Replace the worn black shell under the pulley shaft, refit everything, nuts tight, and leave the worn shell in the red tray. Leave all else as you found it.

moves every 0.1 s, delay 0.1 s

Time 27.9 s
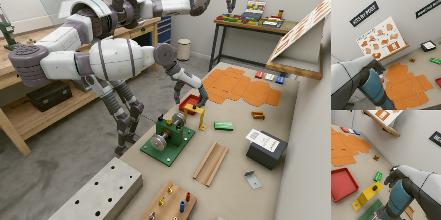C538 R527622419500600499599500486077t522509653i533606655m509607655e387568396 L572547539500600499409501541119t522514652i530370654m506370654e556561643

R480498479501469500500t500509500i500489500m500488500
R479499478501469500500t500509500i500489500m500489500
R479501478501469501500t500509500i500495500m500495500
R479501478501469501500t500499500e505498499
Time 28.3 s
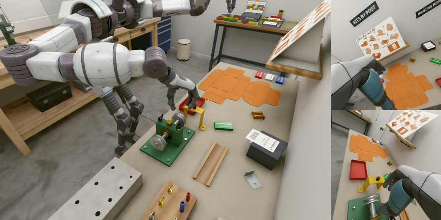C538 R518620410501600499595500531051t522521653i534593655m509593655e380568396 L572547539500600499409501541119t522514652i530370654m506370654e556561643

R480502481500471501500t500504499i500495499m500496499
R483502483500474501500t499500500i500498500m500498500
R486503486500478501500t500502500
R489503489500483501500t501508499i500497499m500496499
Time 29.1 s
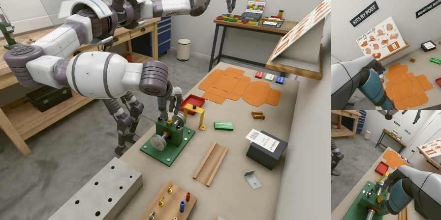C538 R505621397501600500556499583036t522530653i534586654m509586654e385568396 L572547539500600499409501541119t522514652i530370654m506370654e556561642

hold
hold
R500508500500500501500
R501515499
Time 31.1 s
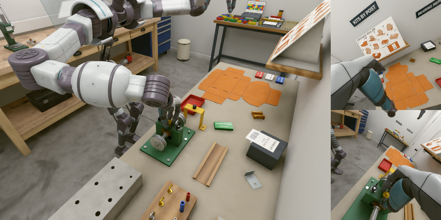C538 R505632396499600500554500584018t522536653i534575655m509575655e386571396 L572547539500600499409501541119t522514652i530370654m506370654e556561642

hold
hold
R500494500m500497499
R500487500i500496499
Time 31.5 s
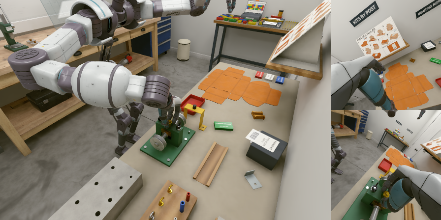C538 R504632396499600500554500584017t521538653i533575655m509575654e386571396 L572547539500600499409501541119t522514652i530370654m506370654e556561642

R500481500t501507499
R499478499
R498475493e499491500
R497475486t501507498
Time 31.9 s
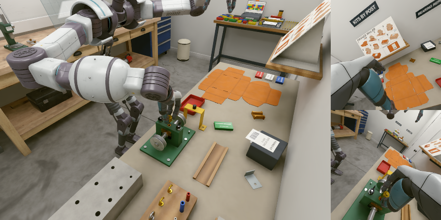C538 R504624396499600500554500584017t522538653i534575655m509575654e386570396 L572547539500600499409501541119t522514652i530370654m506370654e556561642

R496481480m500496499
R494491476
R494499472t501508498i499496499
R493506469499501500500
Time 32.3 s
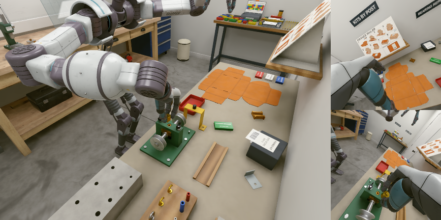C538 R503617388500600500554500584016t522538653i534575655m509575655e387568396 L572547539500600499409501541119t522514652i530370654m506370654e556561643

R491512462m499496498
R490516455499500501500
R490518454e516503499
R491520458e516502499
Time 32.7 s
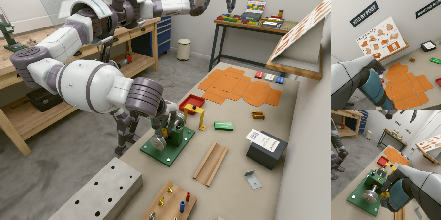C538 R499621372499600500555500584016t522538653i534575655m509575654e389569395 L572547539500600499409501541119t522514652i530370654m506370654e556561643

R492526463
R493533468
R494540472
R495543476
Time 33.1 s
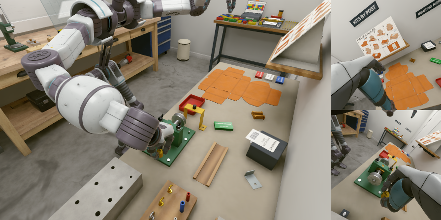C538 R495634354499600500555500584016t522538653i534575655m508575654e397572395 L572547539500600499409501541119t522514652i530370654m506370654e556561643

R496540482
R498532488
R499523493e507505502
R499515497
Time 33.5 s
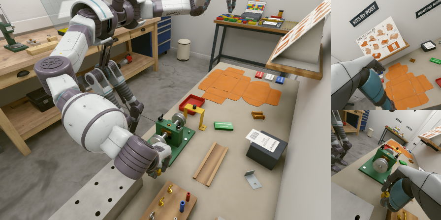C538 R494650347499600500555500584016t522538653i534575655m508575654e404578396 L573547539500600499409501541119t522514652i530370654m506370654e556561643

R500507499
hold
hold
hold
R500503500501500500500
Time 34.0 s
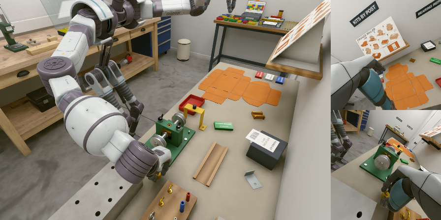C538 R494653347499600499555501584016t522538653i534575655m508575654e405579396 L572547539500600499409501541119t522514652i530370654m506370654e556561643

R500506500503500500500
R500507500
R500505500t501506499m500497499
R500503499t500502500i500499500m500499500
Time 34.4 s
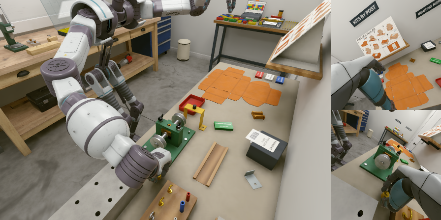C538 R494655347499600502555499584016t522538653i534575655m508575654e407581397 L573547539500600499409501541119t522514652i530370654m506370654e556561643

Rt500499500i500501500m500501500
R500502500500500501500
Rt500499500i500501500m500501500
R500501500t500499500i500501500m500501500
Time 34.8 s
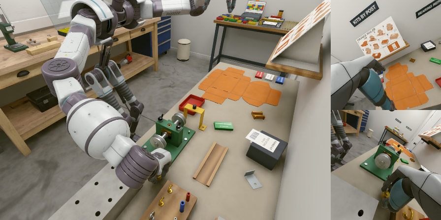C538 R494655347498600502555499584019t522537653i534576655m508576654e408581397 L572547540500600499409501541119t522514652i530370654m506370654e556561643

Rt500497500i500504500m500504500
Rt500493500i500509500m500509500
Rt500492500i500510500m500510500
Rt500495500
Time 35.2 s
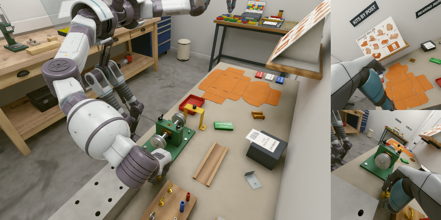C538 R494656347498600502555499584029t521532653i534582655m508582654e408581397 L572547539500600499409501541119t522514652i530370654m506370654e556561643

hold
hold
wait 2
R500491500
R500481500t500499500i500501500m501501500
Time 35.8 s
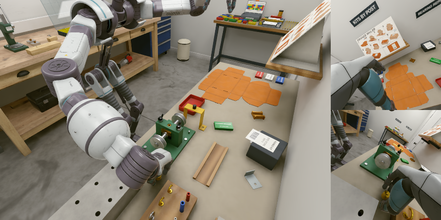C538 R494656347498600502555499584038t521528653i534587655m509587654e408581397 L572547539500600499409501541119t522514652i530370654m506370654e556561643

R500470503500503500500
R500464507500506500500
R500460515500512499500m500501500e463481497
R500459521500517499500
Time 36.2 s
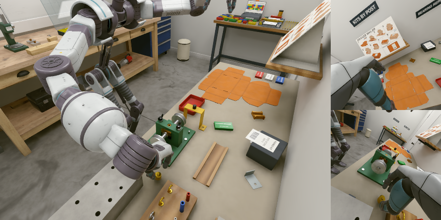C538 R494645348498600502558500581039t521528653i534588655m509588654e402577396 L573547539500600499409501541119t522514652i530370654m506370654e556561643

R499463527500521499500
R500469531500525499500
R500479535500528499500
R501487538501530499500
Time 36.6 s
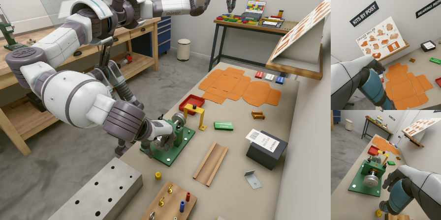C538 R494629359499600501580501560040t521528653i534588655m509588654e382569396 L572547539500600499409501541119t522514652i530370654m506370654e556561643

R501491539501531499500
R501492539500530499500
R501492537500529499500
R501493535500528499500
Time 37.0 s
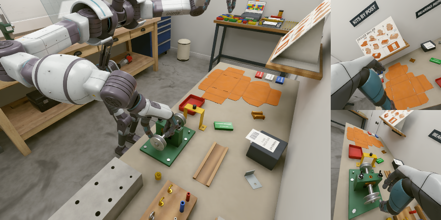C538 R494624375499600501598501520040t521528653i534588655m509589654e363565400 L572547539500600499409501541119t522514652i530370654m506370654e556561643

R501493534500527499500
R502493535500527499500
R502494533500526499500
R501497529500524500500
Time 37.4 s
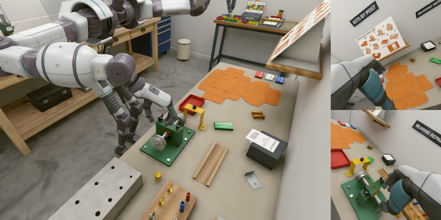C538 R494621389500600500598500480040t521528653i534588655m509589654e355563403 L572547539500600499409501541119t522514652i530370654m506370654e556561643

R500499524500520500500
R501499519500516500500
R501499514500511500500
R501500510500507501500
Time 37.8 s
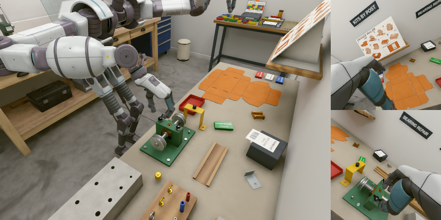C538 R494620400500600500587500452040t521528653i534588655m509589654e356563402 L572547539500600499409501541119t522514652i530370654m506370654e556561643

R500501506500504501500
hold
R500500500
hold
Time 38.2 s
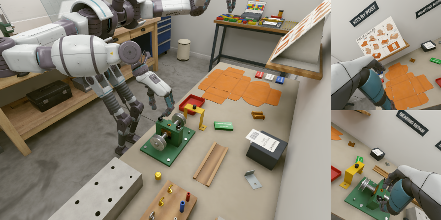C538 R495620403500600500584500445040t521528653i534588655m509589654e357563402 L572547539500600499409501541119t522514652i530370654m506370654e556561643

hold
R500505499
R499513498
R499519497
R499519497500500499500
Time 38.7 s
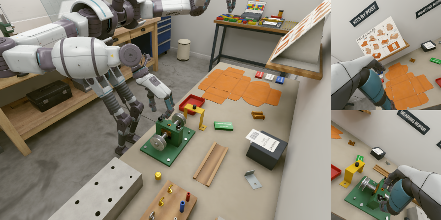C538 R495622403499600500584501445040t521528653i534588655m509589654e358564402 L572547539500600499409501541119t522514652i530370654m506370654e556561643

R499517499
R500514500i500499500
R500510500t500504500i500495500m500496500
Rt500505500i500494500m500495500
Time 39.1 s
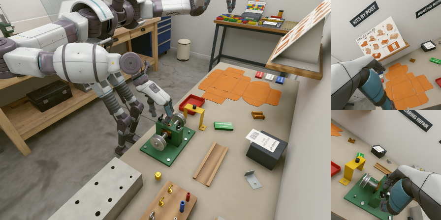C538 R494630402500600500584500445040t521528653i534588655m509588654e357564402 L572547539500600499409501541119t522514652i530370654m506370654e556561643

Ri500494500m500495500
Rt500504500i500494500m500495500
Rt500504500i500494500m500495500
Rt500504500i500494500m500495500
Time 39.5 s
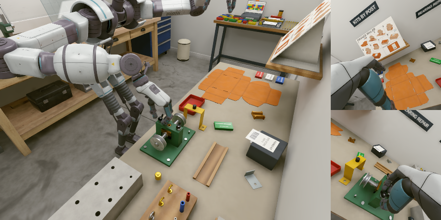C538 R494631402500600500584500445029t521533653i534581655m509583655e357564402 L572547539500600499409501541119t522514652i530370654m506370654e556561643

Rt500504500i500494500m500495500
Rt500504500i500494500m500495500
Rt500504500i500493500m500495500
Rt500504500i499499499m500495500
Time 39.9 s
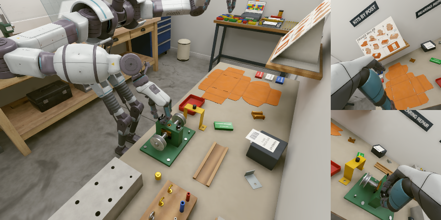C538 R494631402500600500584500445016t521538653i534574655m509576655e357564402 L572547539500600499409501541119t522514652i530370654m506370654e556561643

Rt500505500m500495500
Rt500505500i499500499m500495500
Rt500499500m500495500
Ri500499500m500494500
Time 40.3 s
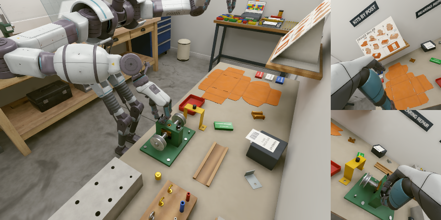C538 R494631402500600500584500445010t521542654i534575655m509570655e357564402 L572547539500600499409501541119t522514652i530370654m506370654e556561643

Rt501509497i499495498m499496498
Rt502525492i498488496m499490494
Rt504537485i497482493m498485490
Rt505538484i497482493m498484491
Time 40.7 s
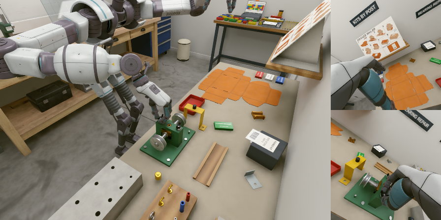C538 R494631402500600500584500446006t521543653i534573654m509567654e357564402 L573547539500600499409501541119t522514652i530370654m506370654e556561643

Ri497481492
R501499498500500500500t505535484
R501499498
hold
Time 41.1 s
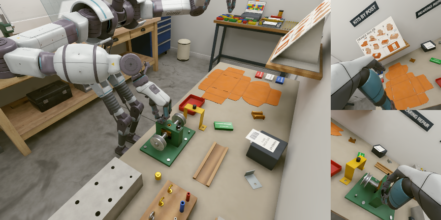C538 R494631402500600500584500446004t521545653i535572654m506566653e357564402 L572547539500600499409501541119t522514652i530370654m506370654e556561643

hold
R501499498500495500500
R501499498500487500500
R501499498500478500500
R502499498500471500500
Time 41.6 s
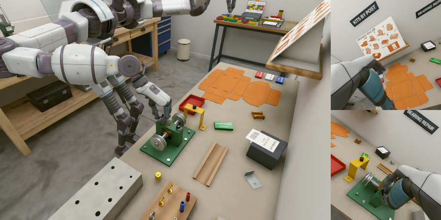C538 R494631402500600500588500453004t521545653i535572654m506566653e356564402 L572547539500600499409501541119t522514652i530370654m506370654e556561643

R502499498500467500500
R502499498500466500500
R503499498500466499500
R503499499500465499500
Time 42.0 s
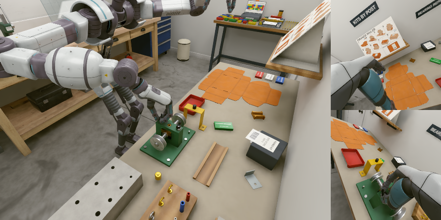C538 R494631402499600500600501502003t521545653i535572654m506566653e356564402 L572547539500600499409501541119t522514652i530370654m506370654e556561643

R503499499500464500500
R504499499501464501500t504535484i495481492e526506491
R504499500501463500500e530505491
R504499501500462500500e533505491
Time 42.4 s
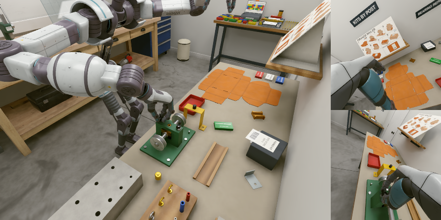C538 R495631402500600500586500552003t521545653i535572654m506566653e363566400 L572547539500600499409501541119t522514652i530370654m506370654e556561643

R504499501500462500500
R504499501500463501500
R504499502500465501500
R503499502500473501500t503535484i495480492
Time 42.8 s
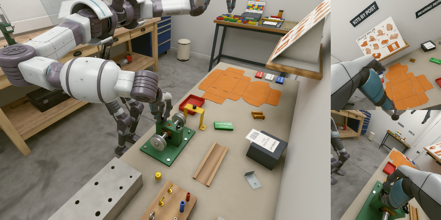C538 R495631402500600500547500588003t521545653i535572654m506566653e376568397 L572547539500600499409501541119t522514652i530370654m506370654e556561642

R503499502500482500500t502526490i496486495m501490495
R503499502500491500500t500508498i499496499m501497499
Rt500499500i501500500m500501500
R503499502
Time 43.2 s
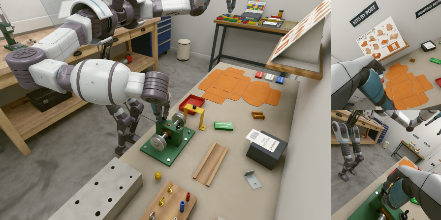C538 R495631402500600501526499596005t521544653i534573655m506566653e385570396 L572547539500600499409501541119t522514652i530370654m506370654e556561642

Rt500500499i501500499m499502500
Ri500501499m499502500
Rt500499499i500504499m499504500
Rt500495500i500508500m501510501
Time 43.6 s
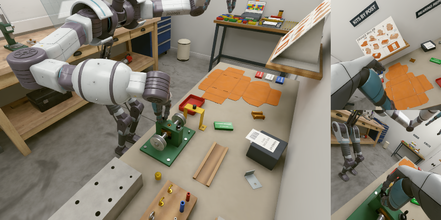C538 R496631402500600500526500597010t522541653i535574654m505567653e385570396 L573547539500600499409501541119t522514652i530370654m506370654e556561643

Rt500491500i499510501m502514501
Rt500488500i499511501m503515501
Ri499509500m502512500
Ri500505500m502508500
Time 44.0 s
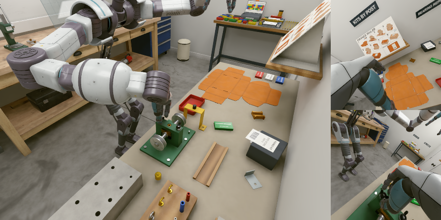C538 R496630402500600500526500597033t521531653i534586655m507583654e385570396 L572547539500600499409501541119t522514652i530370654m506370654e556561643

Ri500501500
hold
hold
hold
R511501506499511500500
